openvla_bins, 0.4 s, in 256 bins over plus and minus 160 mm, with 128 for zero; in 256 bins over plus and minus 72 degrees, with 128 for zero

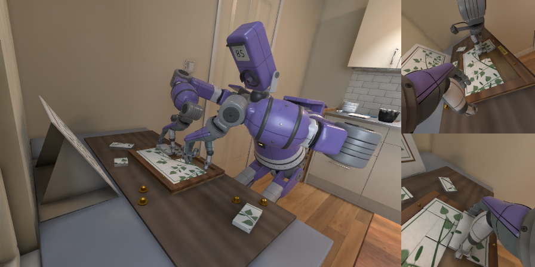R -158 62 877, -22 95 21, -66 -30 69, 96, tips 14 -10 124, 24 102 126, 6 101 125, -10 43 56. L -12 94 615, -11 95 30, 80 26 -53, 53, tips 15 -13 125, 24 -81 125, 6 -81 125, -10 -40 66. Base. Camera 383, 11 -95 -30

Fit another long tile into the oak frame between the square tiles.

130 128 130 128 128 128 215 129 129 128 128 128 129 128 128 128 128 128 128 128 128 128 128 128 128 141 128 128 128 128 128 128 128 128 128 128 128 128 128 128 128
